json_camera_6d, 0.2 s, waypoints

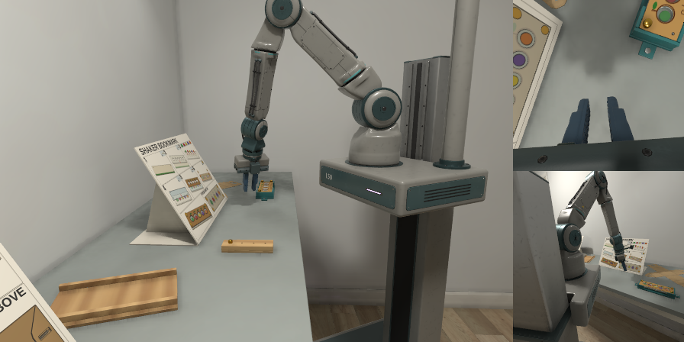R -25 58 1140, -8 88 47, 94 -9 33, 20. Base. Camera 362, -3 -98 -20
{"arm": {"position": [-0.025, 0.058, 1.140], "rotation": [-0.331, -0.466, 0.821, 0.940, -0.089, 0.328], "gripper": 0.020}, "base": [0.000, 0.000, 0.000]}

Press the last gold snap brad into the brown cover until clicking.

{"arm": {"position": [-0.043, 0.076, 1.045], "rotation": [-0.520, -0.438, 0.733, 0.844, -0.129, 0.521], "gripper": 0.020}, "base": [0.000, 0.000, -0.001]}
